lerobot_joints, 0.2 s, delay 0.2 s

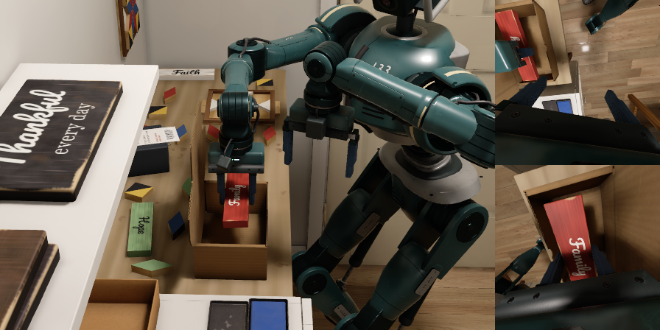R joints 94 -12 -84 55 -89 96 1, 483 121 124, -1 0 -100, 91 -42 -1, 50. L joints 129 58 -102 114 -62 102 -79, 368 250 251, 0 -1 -100, -71 71 0, 110. Torso joints 324. Base. Camera 964 1296 978, -34 -78 -52, -92 39 0
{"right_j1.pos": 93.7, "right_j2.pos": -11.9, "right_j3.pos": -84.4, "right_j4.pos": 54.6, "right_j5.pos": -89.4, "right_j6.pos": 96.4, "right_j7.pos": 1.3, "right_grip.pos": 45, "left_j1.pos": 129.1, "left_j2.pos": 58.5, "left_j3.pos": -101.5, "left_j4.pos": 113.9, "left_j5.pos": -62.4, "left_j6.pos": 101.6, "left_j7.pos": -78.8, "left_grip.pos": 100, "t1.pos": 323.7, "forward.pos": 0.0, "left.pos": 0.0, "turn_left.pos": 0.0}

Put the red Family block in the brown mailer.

{"right_j1.pos": 92.1, "right_j2.pos": -11.4, "right_j3.pos": -85.3, "right_j4.pos": 55.0, "right_j5.pos": -90.3, "right_j6.pos": 94.8, "right_j7.pos": 1.2, "right_grip.pos": 36, "left_j1.pos": 129.0, "left_j2.pos": 58.5, "left_j3.pos": -101.5, "left_j4.pos": 113.8, "left_j5.pos": -62.4, "left_j6.pos": 101.6, "left_j7.pos": -78.8, "left_grip.pos": 100, "t1.pos": 323.6, "forward.pos": -0.2, "left.pos": 0.0, "turn_left.pos": 0.0}
